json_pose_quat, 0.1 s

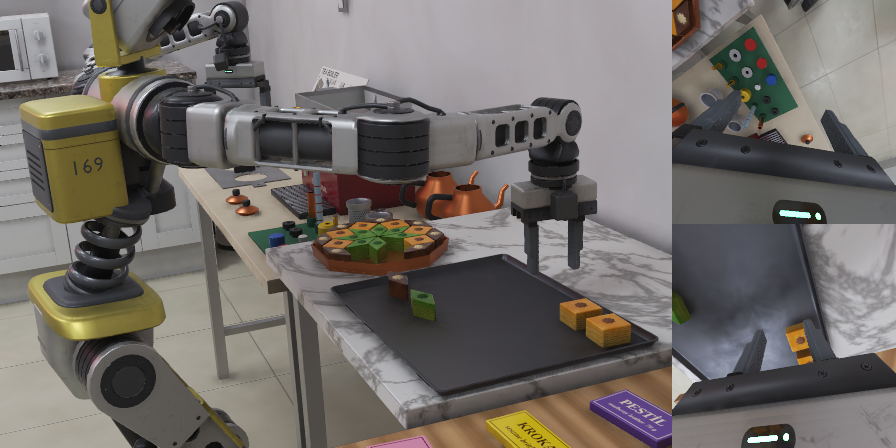R 489 -444 83, 0 1 -100, 95 -33 0, 52. L 340 301 221, 0 0 -100, -59 81 0, 110. Base. Camera -363 -1350 528, 46 84 -29, 86 -50 -7
{"right": {"position": [0.489, -0.444, 0.083], "rotation": [0.002, -0.814, -0.580, -0.003], "gripper": 0.052}, "left": {"position": [0.340, 0.301, 0.221], "rotation": [0.001, -0.311, 0.950, -0.001], "gripper": 0.110}, "base": [0.000, 0.000, 0.000]}

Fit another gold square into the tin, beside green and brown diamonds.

{"right": {"position": [0.492, -0.479, 0.074], "rotation": [0.002, -0.788, -0.615, -0.003]}}
